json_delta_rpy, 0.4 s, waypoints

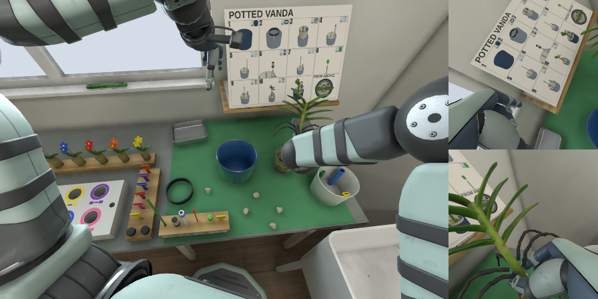R 600 -115 996, 75 42 -51, 42 -90 -13, 0, tips 13 34 104, 15 43 105, 5 38 55, -9 36 49. L 542 153 1203, 0 0 -100, -100 0 0, 61, tips 13 11 103, 13 -89 104, 5 -37 62, -8 -34 55. Base. Head 15 51. Camera 128 20 1445, 60 16 -78, 25 -97 0

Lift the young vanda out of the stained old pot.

{"right": {"position": {"x": -0.4, "y": 0.1, "z": -0.1}, "thumb": {"thumb_x": 1.8, "thumb_y": 18.1, "thumb_z": -7.9}, "index": {"index_x": 2.5, "index_y": -18.5, "index_z": -9.3}, "middle": {"middle_x": 0.0, "middle_y": 0.2, "middle_z": -0.3}, "ring": {"ring_x": 0.0, "ring_y": 0.1, "ring_z": -0.1}}, "left": {"position": {"x": -0.9, "y": -0.1, "z": 0.4}, "thumb": {"thumb_x": -0.1, "thumb_y": -0.3, "thumb_z": 0.1}, "index": {"index_x": 0.3, "index_y": -0.2, "index_z": 0.3}, "middle": {"middle_x": 0.0, "middle_y": 0.0, "middle_z": -0.1}, "ring": {"ring_x": 0.0, "ring_y": 0.0, "ring_z": -0.1}}, "base": {"forward": 0.0, "left": -0.2, "turn_left": 0.0}}
